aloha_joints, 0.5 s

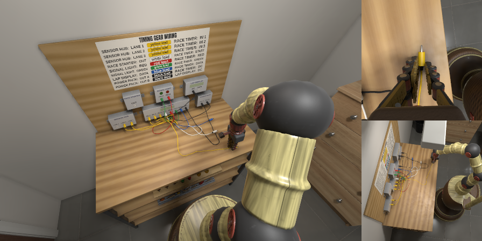R joints 37 -6 41 107 -15 33 73, 367 -306 23, -1 -17 -99, -99 13 -1, 12. Torso joints 68. Base. Head -22 48. Camera 48 160 779, 62 -25 -74, -37 -93 0
[0.653, -0.101, 0.720, 1.870, -0.268, 0.573, 1.267, 0.09, 0.068, 0.000, 0.000, 0.000, -0.378, 0.835]

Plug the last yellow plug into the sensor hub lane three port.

[0.572, -0.182, 0.658, 1.908, -0.231, 0.670, 1.195, 0.00, 0.068, 0.000, 0.000, 0.000, -0.376, 0.835]
